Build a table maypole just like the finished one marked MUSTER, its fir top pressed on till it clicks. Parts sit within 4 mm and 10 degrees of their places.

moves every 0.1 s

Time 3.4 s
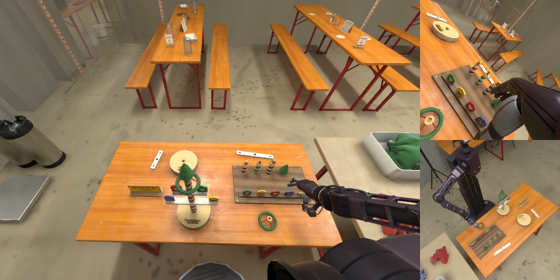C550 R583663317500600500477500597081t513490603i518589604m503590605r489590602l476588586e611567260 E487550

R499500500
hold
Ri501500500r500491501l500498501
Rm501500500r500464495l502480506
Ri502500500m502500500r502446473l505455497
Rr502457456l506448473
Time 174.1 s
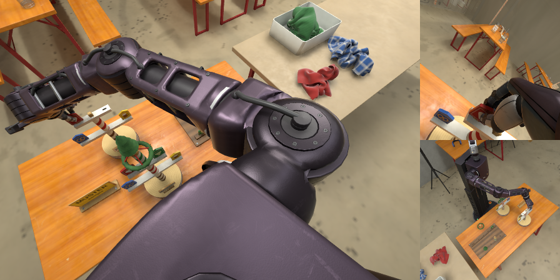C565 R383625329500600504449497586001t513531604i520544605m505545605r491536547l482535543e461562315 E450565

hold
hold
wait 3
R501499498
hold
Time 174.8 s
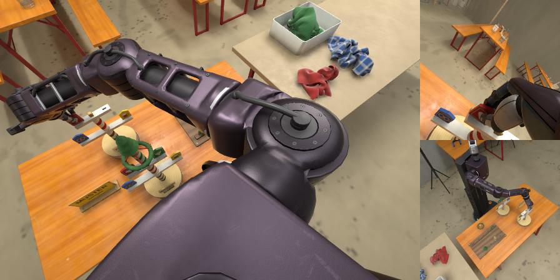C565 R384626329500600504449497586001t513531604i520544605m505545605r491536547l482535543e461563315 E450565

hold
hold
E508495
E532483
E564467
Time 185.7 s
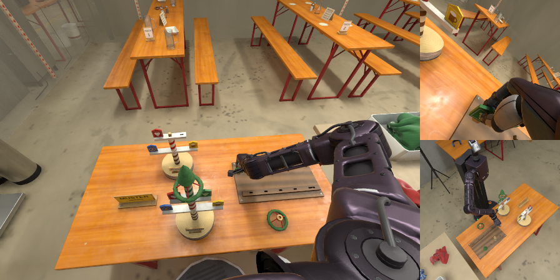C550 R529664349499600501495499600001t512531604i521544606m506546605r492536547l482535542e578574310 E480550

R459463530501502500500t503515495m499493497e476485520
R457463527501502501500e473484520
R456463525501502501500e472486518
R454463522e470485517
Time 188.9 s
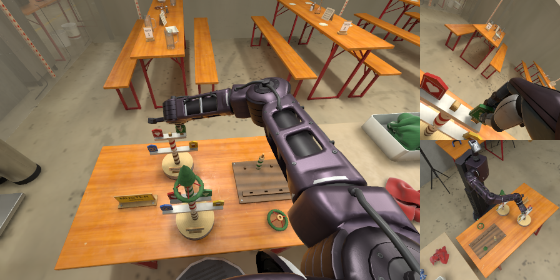C550 R470627373499600505499495600001t513531604i521544606m505546605r492536547l482535542e531560326 E480550

R500504499
R500504499
R499505498
R499505498
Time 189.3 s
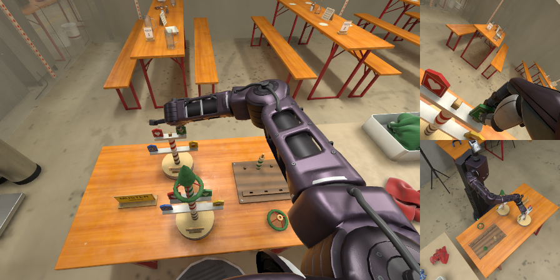C550 R470629373498600505499495600001t513531604i521544606m505546605r492536547l482535542e531562326 E480550

R499504498
hold
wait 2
Rt501508497i498495498m499496498
Rt499500500i500499500m500499500
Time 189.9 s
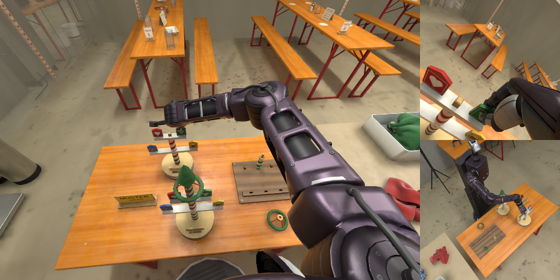C550 R470630373498600505499495600001t513531604i521544606m505546605r492536547l482535542e531562326 E480550

Rt500498500i500502500m500502500
Rt501496500i500504500m500505500
Rt501491500i499513500m500510500r500500501l500500501
Rt500491500i500513499r500498505l501498504
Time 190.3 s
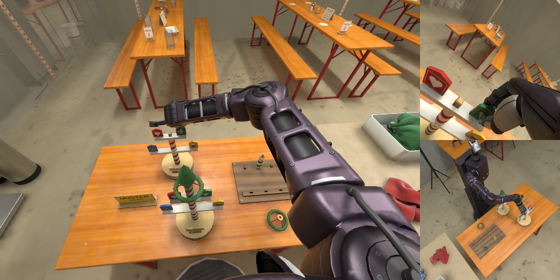C550 R470630373499600505499495600011t513526604i521549606m505551605r492536547l481535542e531562326 E480550

Rt499497500i499508499m500505500r500499504l500499503
Rl500499503
Ri500499500r500500502
Ri500499500
R500494498l500500501
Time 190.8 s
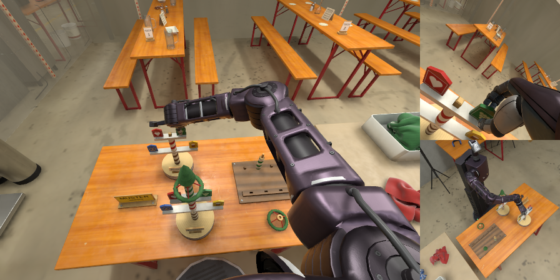C550 R470630373499600505499495600020t513523604i520556605m505556605r492534552l481534546e531562326 E480550

R500484498r500500502l500500501
R507476498t500490500i500510500m500510500l500500501
R520472498r500500503l501499503
R536479497t500491500e538484500
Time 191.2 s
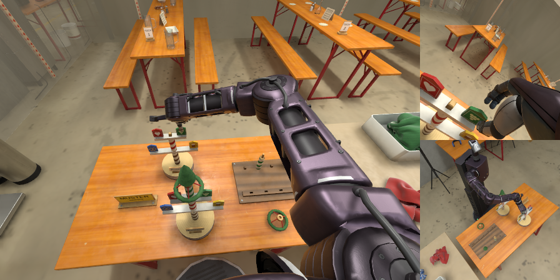C550 R473623372498600505499495600034t513516604i520563605m505563605r492534554l482534548e536558326 E480550

R548495497499499500500e545490497
R554510496499498499500m500501500e549499493
R555518496e548505490
R554521495499499499500e544508488
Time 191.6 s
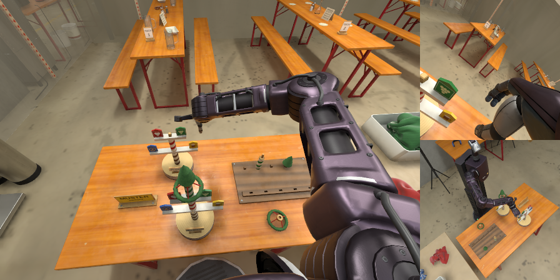C550 R493624371499600504497496600041t512512604i520566605m505566605r492534556l482533550e554557324 E480550

R553522496499499500500e542506486
R553523496499499500500
R553523496499499500500
R553523496499499499500
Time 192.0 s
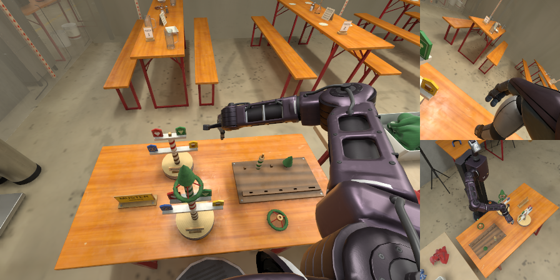C550 R514633370499600503496497600041t512512604i520566605m505566605r492534556l482533550e570559318 E480550

R553523496499499499500
R553523496
R553523496499499500500e527504480
R554523496e523502482
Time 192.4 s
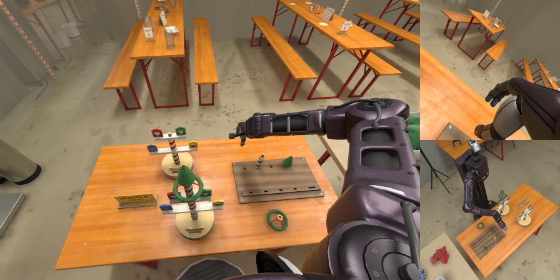C550 R534643369500600501494499600041t512512604i520566605m505566605r492534556l482533550e581562310 E480550

R554522497499499500500
R552524496500499499500
R550526497500499499500
R540528497
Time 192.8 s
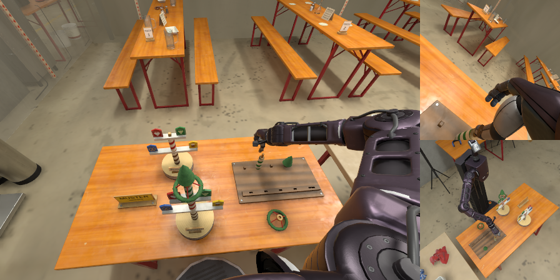C550 R555652368500600501492499600041t512512604i520566605m505566605r492534556l482533550e588564304 E480550

R525528498499499500500
R509522499
R501512500500500500500
hold
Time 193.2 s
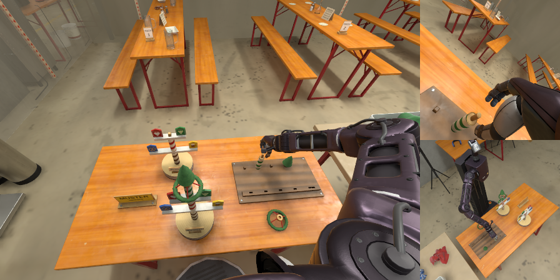C550 R562661367500600500492500600041t512512604i520566605m505566605r492534556l482533550e587569303 E480550

hold
hold
R499511499
R499523499
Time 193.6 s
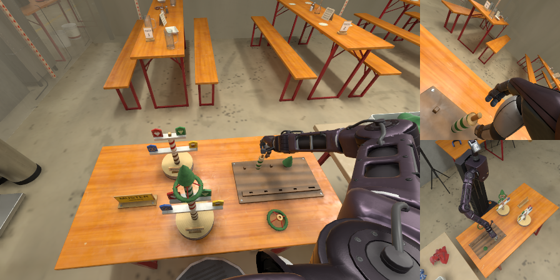C550 R561662368500600500492500600041t512512604i520566605m505566605r492534556l482533550e587570304 E480550

R499531499
R498530499
R499525499
R499517499
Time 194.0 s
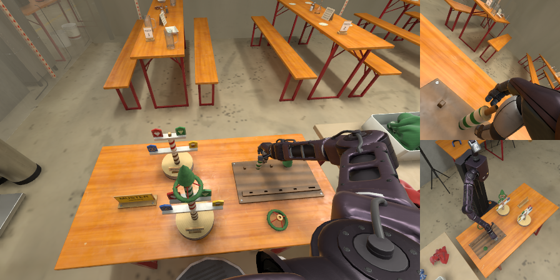C550 R561674367500600500492500600041t512512604i520566605m505566605r492534556l482533550e582579304 E480550

R500508499
R499502499
hold
Rt500506500i500494500m500494500
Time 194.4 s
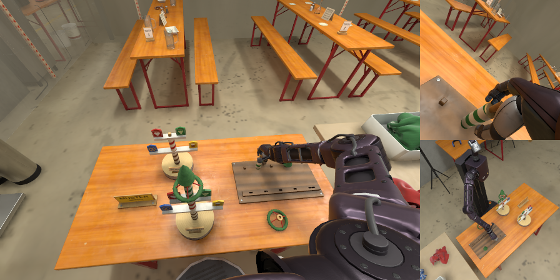C550 R561676367500600500492500600041t512512604i520566605m505566605r492534556l482533550e581581304 E480550

Rt500513500i500488500m500488500
Ri500488500m500488500
Rt500503499i500498499m500498499
Rt501512496i499494498m500494497r500500498l500500499
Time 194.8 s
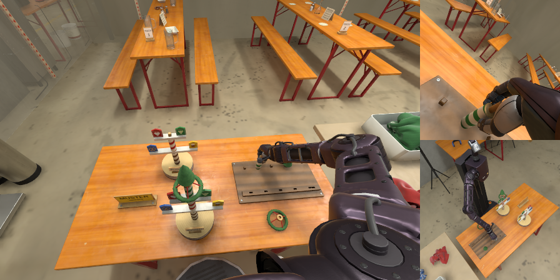C550 R561676367500600500492500600021t512522604i520556605m505556605r492534556l482533550e581581304 E480550

Rt503524491i498489496m499489495l500500498
Rt504530488i498484495m499485494r500500497
Rt503528488l501500498
Ri498483494r500500498l501501498
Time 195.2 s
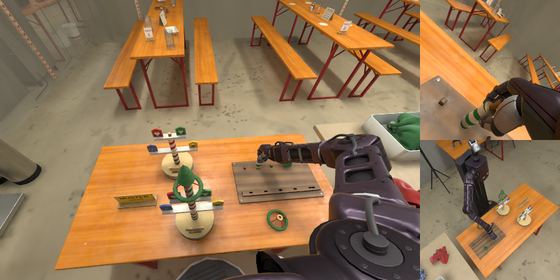C550 R561676367500600500492500600015t513527603i521556605m504553604r492534553l482533547e581581304 E480550

Rm500487494r500500498
Rr500500498l500500498
Rr500500498l500500498
R499498499
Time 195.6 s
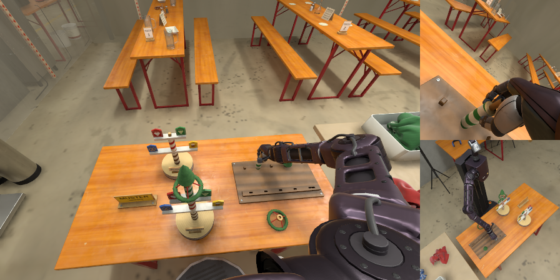C550 R561676367500600500492500600015t512527603i522555605m504553604r492534550l482533545e581581304 E480550

R499494499r500500498l500500498
R499488500500499499500
R499482500e505483503
R499482499r499501498l500501499
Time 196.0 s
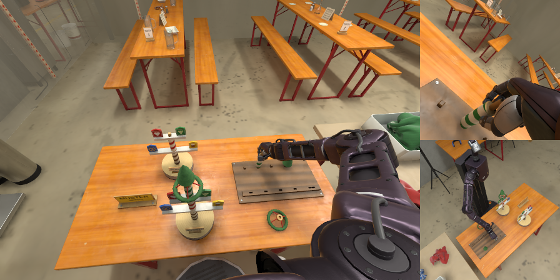C550 R561671367501600500491500600014t512527603i522555605m504553604r492534549l482533544e582578305 E480550

hold
R499496498
Rt504525489m501488495r500501499l500501500
hold
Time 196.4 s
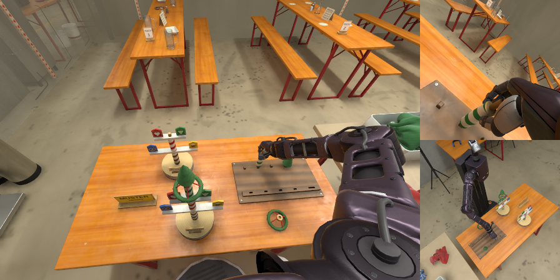C550 R561670367501600500491500600015t512527603i522555605m505553604r491535547l482535543e583575305 E480550

R498497499
R493484499
R487470497t502521492i496485495m499490496r500501500
R476460494t502515495i496488496m499493497
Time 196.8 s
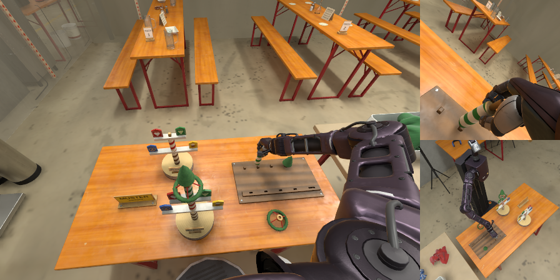C550 R558662367501600500491500600015t513527604i521555605m505553605r492536547l482535543e585571304 E480550

R466458492i496487496
R458458491500499501500t502519493i497486495m500492496
R455461490t503523491i497485495m500490496e499485504
R453464490t503526488i497483494m500489495e494486508
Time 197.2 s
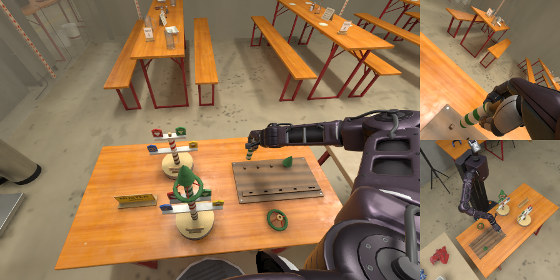C550 R543647364500600501491499600015t513526604i520555605m504552604r492536547l482535543e587564305 E480550

R451464490501499500500t503527488i497482494m500488495e489487512
R450465491
R451466491i498482493
R450466494500499501500t503525489
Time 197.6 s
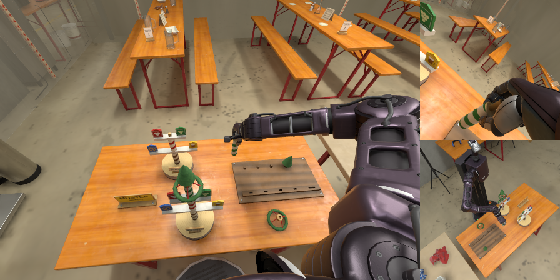C550 R524633360500600502490498599015t513526604i520555605m504552605r492536547l482535543e582559310 E480550

R450466496t502523490i498484494m501490495
R450466498t502522491m501491495
R450465500t502521492i497486495m500492496e467485520
R450465503501499500500t501517494i498488496m500493497e464483520
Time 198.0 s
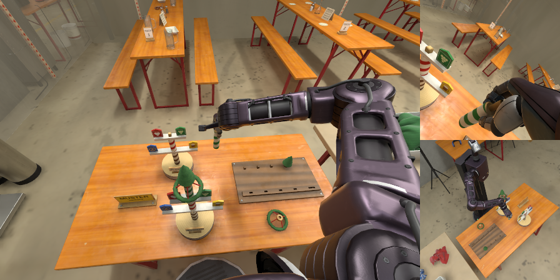C550 R505620360499600502489498599015t513526604i520555605m505552605r492536547l482535543e571555317 E480550

R451465505t501514495i498489496m500495497e462483517
R451466507t501513496i498489497m500495498e460484515
R451466509500499500500m500495498e458484513
R451466511t502517494i498488496m500494497e458483510
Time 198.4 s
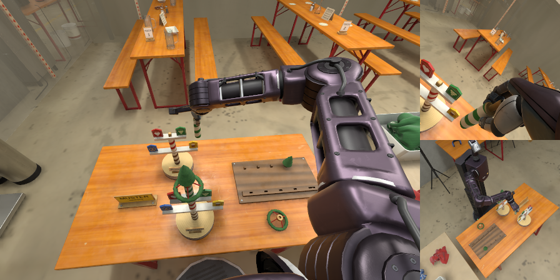C550 R486607364499600502488498599016t512525604i520555605m505552604r492536547l482535543e556549323 E480550

R451468512501499500500t502519493m500493497e456480507
R449472513e451478504
R448481513501499501500e449486502
R454502511t503522492i497486495m500492497
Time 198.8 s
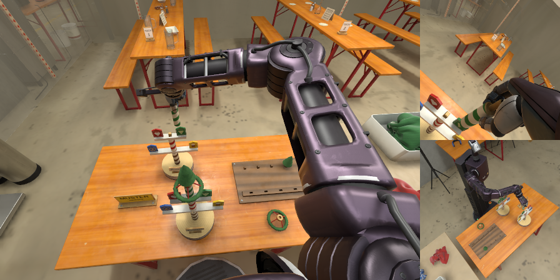C550 R466598370499600503487497599015t512525604i520555605m505552604r492536547l482535543e537541326 E480550

R463524508t503525490i497484494m500490496
R479535505t504528488i497483493m500489495
R491532502
R499520499502500500500t503526489
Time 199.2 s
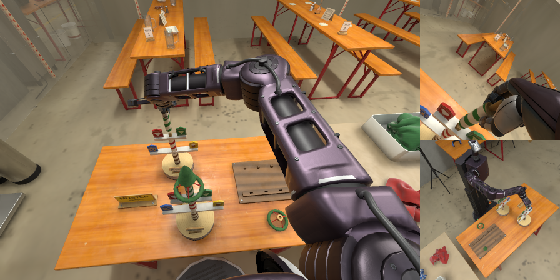C550 R459609372499600503487497599015t512526604i519555605m505552605r492536547l482535543e526549326 E480550

R500508498t503525489i498484494m500490495
Rt503524490
Rt503523491i498485495m500491496
hold
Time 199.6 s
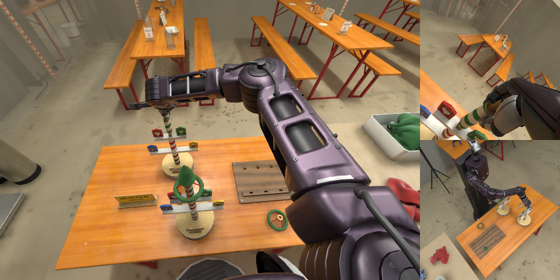C550 R459610372499600504487496599015t512526604i520555605m505552605r492536547l482535543e526550326 E480550

R499501498t503522491
R499503498t502521492i498486495m500492496
R499504497499500499500t502520493
R499504498499500498500
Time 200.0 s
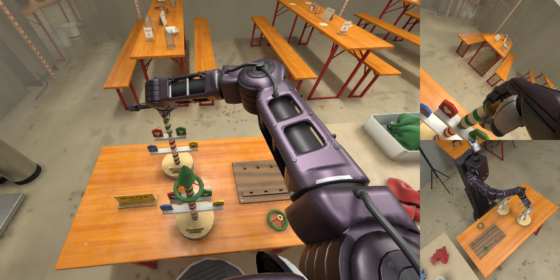C550 R459612371499600503487497599015t512526604i520555605m505552605r492536547l482535543e525551326 E480550

R499504498
R499504498t503520493m500493497
R499504498
R499505499
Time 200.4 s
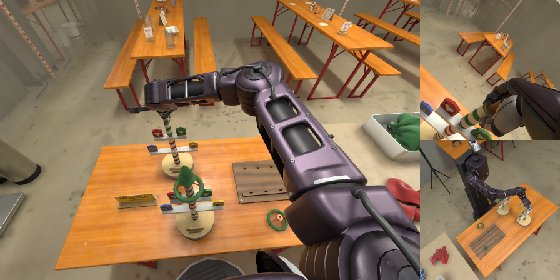C550 R458614371500600503486497599015t512526604i520555605m505552604r492536547l482535543e524552326 E480550

R499505499t503521492m500492497
R499505499
R499505498
R500505498t503522491i497485494m500492496
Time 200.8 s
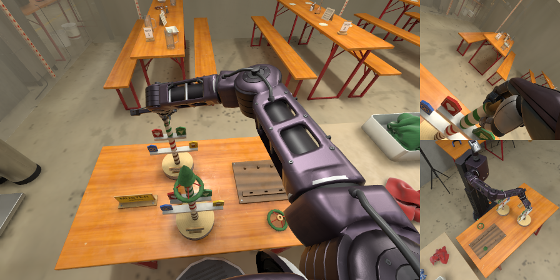C550 R458616371500600503486497599015t512526604i520555605m505552605r492536547l482535543e524553326 E480550

R500505498
R499504499
R499503499t503523491m501491496
Rt503525490i498483494m501490496
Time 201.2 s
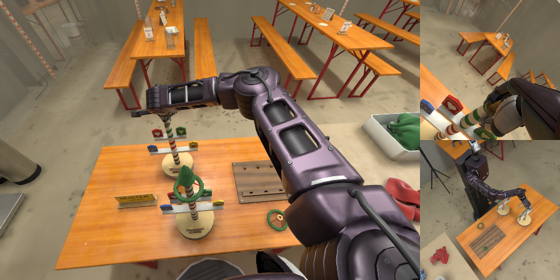C550 R458617371500600503486497599015t512526604i519555605m505552604r492536547l482535543e524554326 E480550

Rt504526489
hold
Rt503526489
R499500499
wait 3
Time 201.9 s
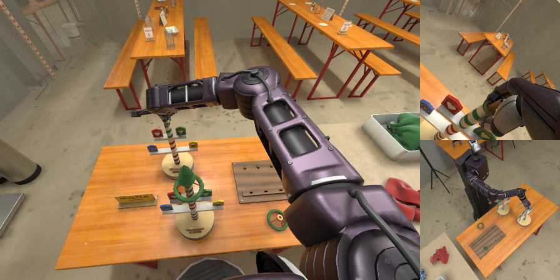C550 R458617371500600503486497599015t513526604i519555605m505552605r492536547l482535543e524554326 E480550

R499499499
hold
hold
hold
Rt502524490i499484494m499491496
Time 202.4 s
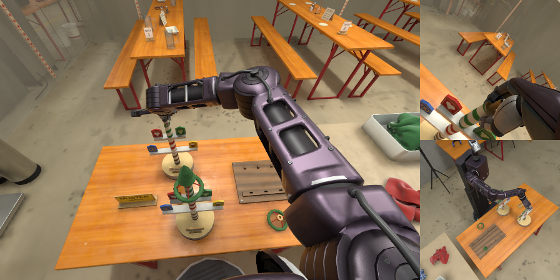C550 R458617371500600503486497599015t513526604i519555605m505552605r492536547l482535543e524554326 E480550

R500501498t500512496i499492497m500495498
R500502498t500499500i499500500m501500500
Rt501497500i499503500m501502500
Rt501496500i499505500m500505500
